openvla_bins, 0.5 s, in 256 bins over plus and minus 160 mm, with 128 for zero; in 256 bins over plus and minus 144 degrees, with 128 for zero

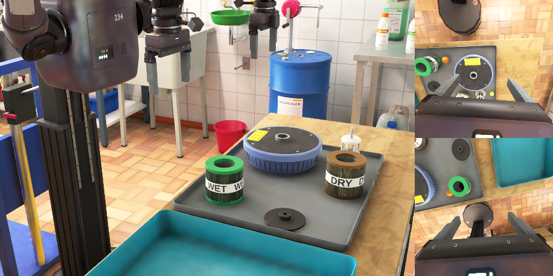R -88 -131 1139, 2 93 38, -57 32 -76, 110. L 175 -271 1501, 2 93 38, 57 -32 76, 110. Base. Camera 660, -2 -93 -38

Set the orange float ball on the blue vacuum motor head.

128 128 128 128 128 128 255 128 128 128 128 128 128 255 108 181 113
